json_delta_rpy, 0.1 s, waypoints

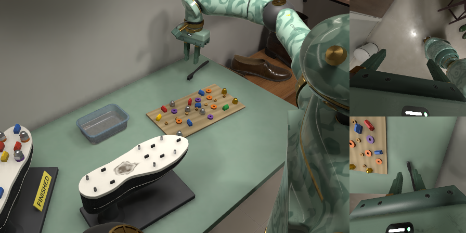R 462 -643 95, 0 1 -100, 95 -33 0, 28. L 202 579 301, 0 0 -100, 0 -100 0, 110. Base. Camera 273 466 787, 16 -74 -66, -97 -23 2

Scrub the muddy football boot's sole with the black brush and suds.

{"right": {"position": {"x": 2.2, "y": -3.5, "z": -10.5}, "rotation": {"roll": -0.4, "pitch": -0.3, "yaw": -0.2}}, "left": {"position": {"x": -0.2, "y": 0.4, "z": -0.2}}, "base": {"forward": -0.1, "left": -0.1, "turn_left": 0.0}}
